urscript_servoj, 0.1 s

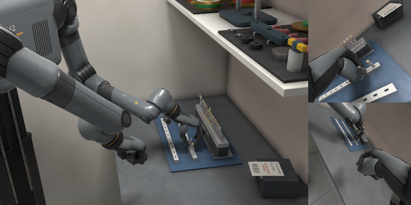R joints 92 47 -120 103 -118 9 -145, 442 -18 157, 1 0 -100, 46 89 0, 0, tips 36 77 95, 30 110 121, 6 41 65, -13 37 59. L joints -6 18 -15 93 -18 -59 61, 512 334 53, 4 2 -100, -81 -58 -5, 24, tips 24 -29 124, 25 -64 125, 6 -76 125, -15 -76 121. Torso joints 877. Base. Camera 890 -783 804, -38 81 -44, 91 41 -4
servoj([1.6125, 0.8220, -2.0938, 1.8014, -2.0614, 0.1656, -2.5296]) # right
rq_move(255) # right
set_thumb([0.036, 0.077, 0.095]) # right
set_index([0.030, 0.110, 0.121]) # right
set_middle([0.006, 0.041, 0.065]) # right
set_ring([-0.013, 0.037, 0.059]) # right
servoj([-0.1045, 0.3137, -0.2653, 1.6196, -0.3177, -1.0273, 1.0691]) # left
rq_move(191) # left
set_thumb([0.024, -0.029, 0.124]) # left
set_index([0.025, -0.064, 0.125]) # left
set_middle([0.006, -0.076, 0.125]) # left
set_ring([-0.015, -0.076, 0.121]) # left
set_torso([0.877])
set_base([0.000, 0.000, 0.0000])

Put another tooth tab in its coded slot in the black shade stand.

set_index([0.029, 0.110, 0.121]) # right
set_middle([0.006, 0.040, 0.065]) # right
servoj([-0.1049, 0.3139, -0.2649, 1.6204, -0.3175, -1.0277, 1.0689]) # left
rq_move(224) # left
set_thumb([0.024, -0.043, 0.122]) # left
set_index([0.024, -0.056, 0.124]) # left
set_middle([0.006, -0.075, 0.125]) # left
set_ring([-0.016, -0.076, 0.121]) # left
